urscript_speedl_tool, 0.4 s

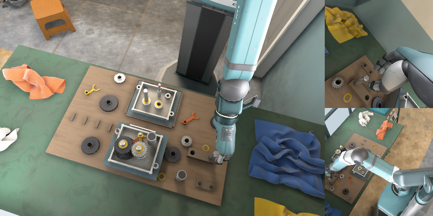R 203 676 155, 0 100 0, -6 0 -100, 30, tips 16 24 124, 24 69 125, 6 69 125. Base. Camera 858, 3 92 40, 100 -3 0

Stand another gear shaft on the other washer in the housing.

speedl(in_tool([0.006, 0.003, 0.036, 0.00, 0.00, 0.00]), a=5)
rq_move(175)
set_thumb([0.000, 0.000, 0.000])
set_index([0.000, 0.000, 0.000])
set_middle([0.000, 0.000, 0.000])
set_base([0.000, 0.000, 0.000])
